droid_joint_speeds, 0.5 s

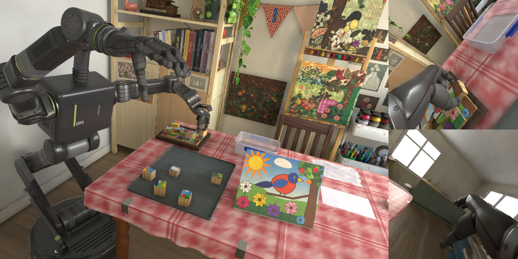R joints 139 26 -91 41 -90 49 -172, 749 -242 551, 63 8 -77, 76 15 63, 96, tips 15 -12 123, 21 106 124, 4 106 125, -13 107 122, -28 104 102. L joints 108 84 -93 117 58 -109 112, 412 505 103, 1 1 -100, -7 -100 -1, 23, tips 15 -21 124, 15 -72 126, 7 -45 65, -10 -42 58, -22 -40 53. Torso joints 158. Base. Camera 1106 -657 702, -49 77 -41, 80 58 12

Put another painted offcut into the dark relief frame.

[0.01, 0.00, -0.02, -0.01, 0.02, 0.00, 0.00, 0.00, 0.000, 0.000, 0.000, 0.000, 0.000, 0.000, 0.000, 0.000, 0.000, 0.000, 0.000, 0.000, 0.000, 0.000, 0.000, 0.50, 0.00, -0.59, -0.04, 0.17, -0.09, 0.41, 0.92, 0.000, 0.000, 0.000, 0.000, 0.000, 0.000, 0.000, 0.000, 0.000, 0.000, 0.000, 0.000, 0.000, 0.000, 0.000, -0.002, 0.000, 0.000, 0.000]
